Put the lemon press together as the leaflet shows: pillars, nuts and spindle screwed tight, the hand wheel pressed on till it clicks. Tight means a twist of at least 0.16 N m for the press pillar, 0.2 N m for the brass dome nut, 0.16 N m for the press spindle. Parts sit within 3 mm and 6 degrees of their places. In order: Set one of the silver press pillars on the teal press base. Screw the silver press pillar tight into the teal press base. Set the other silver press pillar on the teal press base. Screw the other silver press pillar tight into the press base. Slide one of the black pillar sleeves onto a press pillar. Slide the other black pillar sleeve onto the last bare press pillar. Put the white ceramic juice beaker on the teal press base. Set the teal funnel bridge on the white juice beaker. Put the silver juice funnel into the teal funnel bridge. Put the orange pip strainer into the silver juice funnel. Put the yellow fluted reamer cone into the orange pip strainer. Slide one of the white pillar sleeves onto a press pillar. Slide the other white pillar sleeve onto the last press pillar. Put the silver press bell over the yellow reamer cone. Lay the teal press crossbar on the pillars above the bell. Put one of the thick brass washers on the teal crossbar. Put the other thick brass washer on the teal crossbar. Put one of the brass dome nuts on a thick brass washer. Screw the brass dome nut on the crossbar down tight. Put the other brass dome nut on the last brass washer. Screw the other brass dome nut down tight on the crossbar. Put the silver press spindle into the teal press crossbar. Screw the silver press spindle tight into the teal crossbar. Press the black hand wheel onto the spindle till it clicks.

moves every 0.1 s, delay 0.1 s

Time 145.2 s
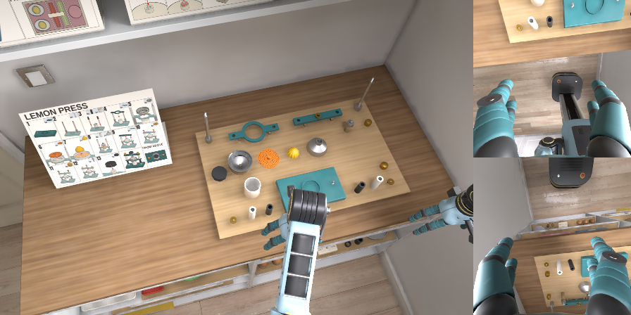C563 R635731322500600500401500487112t519434631i519566631m481566631r481434631e671703260 L534721309500600500599500513112t519566631i519434631m481434631r481566631e526703242

R500500499 L500500498
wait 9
R500498498 L500498499
R500495498e499497501 L500495499e501497502
R500491498e499492501 L500491499e501493502
R501486499e499486501 L501486499e500486501
R501480499e499481501 L501481498e500481501
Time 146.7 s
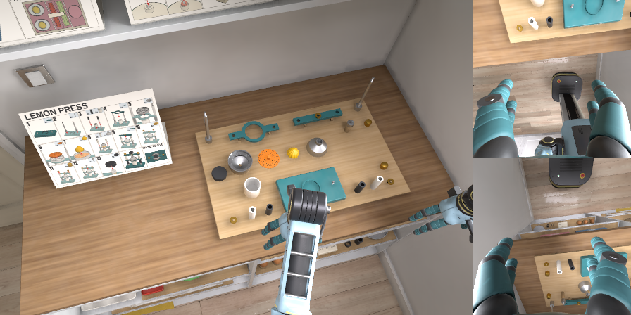C563 R635729322500600500401500487112t519434631i519566631m481566631r481434631e671702260 L534720309500600500599500513112t519566631i519434631m481434631r481566631e527702242

R500475499e499477502 L500475498e501477502
R500470499e498474502 L500470498e503474503
R500466498e496472502 L500466499e507472505
R500464498e496471502 L500465499e510471504
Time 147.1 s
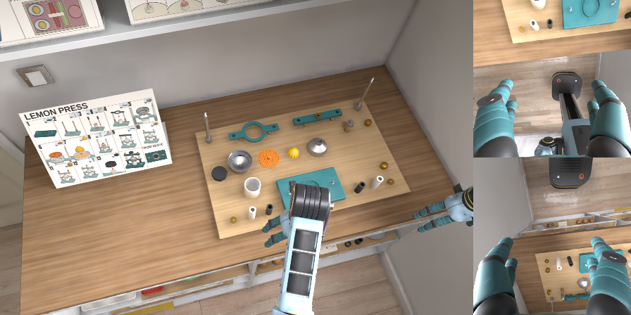C563 R635723322500600500401500487112t519434631i519566631m481566631r481434631e671695260 L534713309500600500599500513112t519566631i519434631m481434631r481566631e527695242

R500466498e497471502 L501467499e507471503
R500469499e498471502 L500469498e503471502
R501471499e499471502 L500470498e500472502
R500471499e499471502 L500470499e501472502
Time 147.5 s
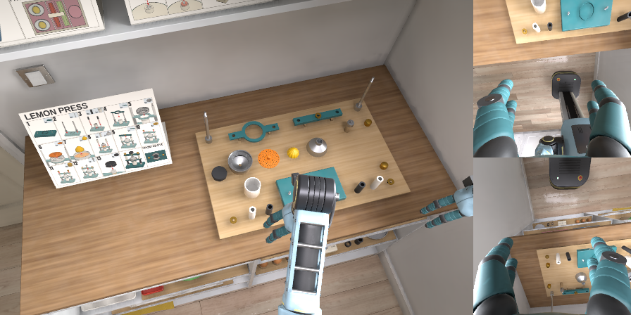C563 R635712321500600500401500487112t519434631i519566631m481566631r481434631e670686260 L534703309500600500599500513112t519566631i519434631m481434631r481566631e529686243

R500470499e499471502 L500469499e502471502
R500468499e498471502 L500469499e502471502
R501468499e498471502 L500468498e504470502
R500469498e498471501 L500470498e501471502
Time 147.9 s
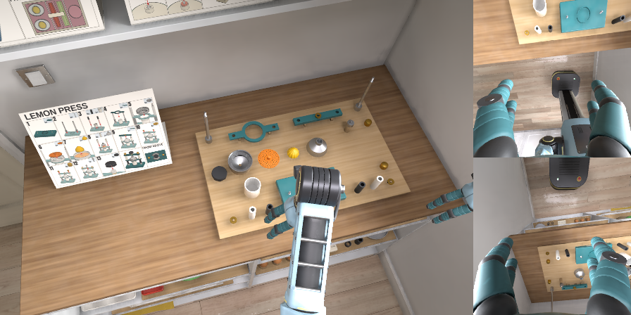C563 R635703322500600500401500487112t519434631i519566631m481566631r481434631e670677260 L534693309500600500599500513112t519566631i519434631m481434631r481566631e529677243

R500471498e499471501 L501471498e499472502
R500470498e499471501 L501470498e501472502
R500470499e499471501 L500471498e500472502
R500469499e498472502 L500469499e503471502
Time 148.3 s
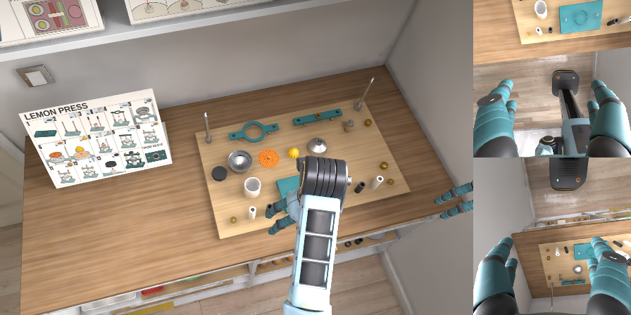C563 R635694322500600500401500487112t519434631i519566631m481566631r481434631e670668260 L534684309500600500599500513112t519566631i519434631m481434631r481566631e529668243

R501470499e499471502 L500470498e499472502
R500470498e499471502 L500469498e501471502
R501469498e499471501 L500469498e502471502
R500469498e498471501 L500469498e504471502
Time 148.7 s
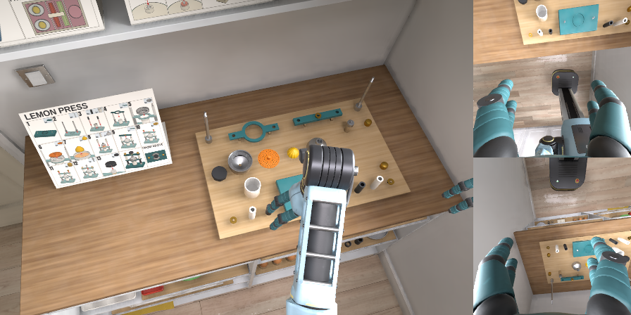C563 R635684322500600500401500487112t519434631i519566631m481566631r481434631e670659260 L534675309500600500599500513112t519566631i519434631m481434631r481566631e529658243

R500470499e498471501 L500471498e500472503
R500471499e499472502 L501471499e499473503
R500470499e499471502 L500471499e500472503
R500469498e499471502 L500469499e502471502
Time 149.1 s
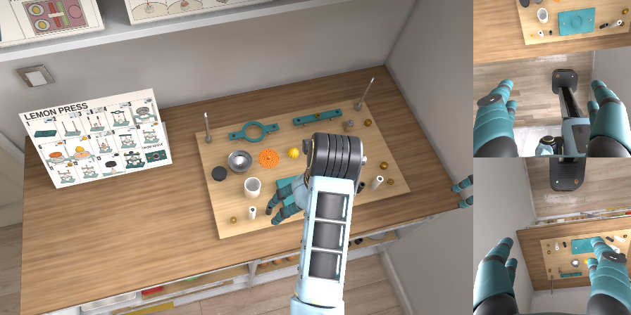C563 R635675322500600500401500487112t519434631i519566631m481566631r481434631e670649260 L534666309500600500599500513112t519566631i519434631m481434631r481566631e529649243

R500469498e499470501 L500469498e501471502
R501469498e498470501 L501469498e502471502
R501470498e498471501 L501470498e501471502
R500470498e498471502 L500470498e500472502
